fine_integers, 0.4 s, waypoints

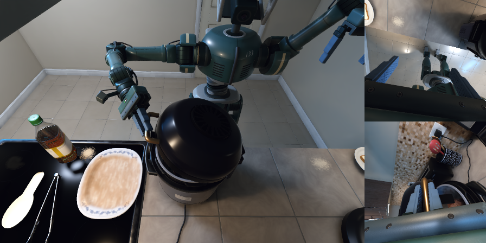R 544 -343 1284, 84 47 -27, 5 -57 -82, 15. L 388 228 1435, 0 0 -100, 0 -100 0, 110. Camera 855 -252 1684, -65 3 -76, 0 100 3
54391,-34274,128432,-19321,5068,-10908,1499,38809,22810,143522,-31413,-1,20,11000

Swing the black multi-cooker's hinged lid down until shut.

54104,-36711,120816,-18131,5878,-9934,913,38637,22905,143554,-31416,0,-4,11000
